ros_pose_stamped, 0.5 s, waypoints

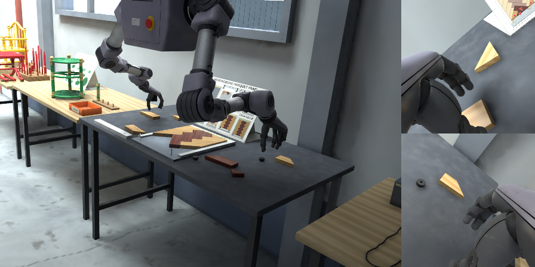R 293 -329 145, 0 0 -100, 100 0 0, 56, tips 15 11 124, 24 82 125, 5 82 125, -11 40 66, -27 38 59. L 423 590 76, 7 0 -100, -100 6 -7, 57, tips 15 -11 124, 24 -83 126, 5 -82 125, -11 -40 66, -27 -38 59. Base. Camera -853 -1116 613, 67 68 -30, 73 -68 7
right_pose: {position: {x: 0.2927, y: -0.3291, z: 0.1445}, orientation: {x: -0.707, y: -0.707, z: 0.001, w: 0.000}}
right_gripper: {position: 0.0559}
right_thumb: {thumb_x: 0.0151, thumb_y: 0.0111, thumb_z: 0.1240}
right_index: {index_x: 0.0237, index_y: 0.0818, index_z: 0.1253}
right_middle: {middle_x: 0.0050, middle_y: 0.0822, middle_z: 0.1255}
right_ring: {ring_x: -0.0113, ring_y: 0.0402, ring_z: 0.0660}
right_little: {little_x: -0.0271, little_y: 0.0378, little_z: 0.0591}
left_pose: {position: {x: 0.4233, y: 0.5898, z: 0.0759}, orientation: {x: -0.685, y: 0.728, z: -0.023, w: 0.023}}
left_gripper: {position: 0.0567}
left_thumb: {thumb_x: 0.0151, thumb_y: -0.0108, thumb_z: 0.1243}
left_index: {index_x: 0.0237, index_y: -0.0826, index_z: 0.1256}
left_middle: {middle_x: 0.0050, middle_y: -0.0825, middle_z: 0.1255}
left_ring: {ring_x: -0.0113, ring_y: -0.0398, ring_z: 0.0657}
left_little: {little_x: -0.0270, little_y: -0.0376, little_z: 0.0592}
base: {forward: 0.0000, left: 0.0000, turn_left: 0.000}

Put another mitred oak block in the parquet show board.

right_pose: {position: {x: 0.2924, y: -0.3306, z: 0.1448}, orientation: {x: -0.707, y: -0.707, z: 0.001, w: 0.000}}
right_gripper: {position: 0.0562}
right_thumb: {thumb_x: 0.0147, thumb_y: 0.0111, thumb_z: 0.1240}
right_index: {index_x: 0.0233, index_y: 0.0816, index_z: 0.1253}
right_middle: {middle_x: 0.0050, middle_y: 0.0816, middle_z: 0.1255}
right_ring: {ring_x: -0.0114, ring_y: 0.0401, ring_z: 0.0658}
right_little: {little_x: -0.0273, little_y: 0.0378, little_z: 0.0587}
left_pose: {position: {x: 0.4228, y: 0.5884, z: 0.0753}, orientation: {x: -0.685, y: 0.728, z: -0.023, w: 0.023}}
left_thumb: {thumb_x: 0.0152, thumb_y: -0.0109, thumb_z: 0.1243}
left_index: {index_x: 0.0235, index_y: -0.0824, index_z: 0.1256}
left_middle: {middle_x: 0.0050, middle_y: -0.0826, middle_z: 0.1255}
left_ring: {ring_x: -0.0113, ring_y: -0.0397, ring_z: 0.0658}
left_little: {little_x: -0.0273, little_y: -0.0375, little_z: 0.0587}
base: {forward: 0.0200, left: 0.0596, turn_left: 0.000}
